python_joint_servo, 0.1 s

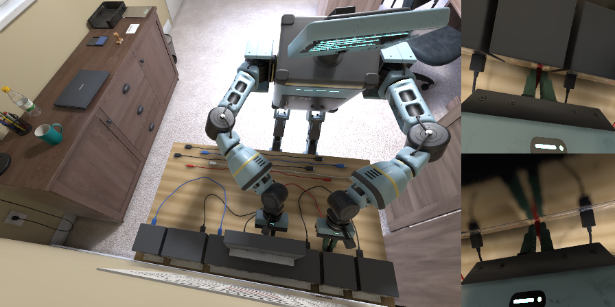R joints 123 22 -110 75 -109 57 -118, 702 -135 63, 50 0 -87, 1 -100 0, 10. L joints 125 12 -114 69 -105 57 -113, 701 74 61, 50 1 -87, 1 -100 -1, 10. Torso joints 380. Base. Camera 842 -183 932, -48 -15 -86, -16 98 -8
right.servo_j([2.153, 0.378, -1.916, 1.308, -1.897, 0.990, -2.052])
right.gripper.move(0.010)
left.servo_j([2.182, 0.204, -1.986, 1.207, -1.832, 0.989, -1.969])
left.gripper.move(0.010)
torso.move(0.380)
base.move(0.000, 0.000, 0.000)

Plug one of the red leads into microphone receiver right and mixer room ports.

right.servo_j([2.156, 0.381, -1.916, 1.317, -1.898, 0.993, -2.046])
right.gripper.move(0.000)
left.servo_j([2.184, 0.205, -1.986, 1.213, -1.827, 0.995, -1.969])
left.gripper.move(0.000)
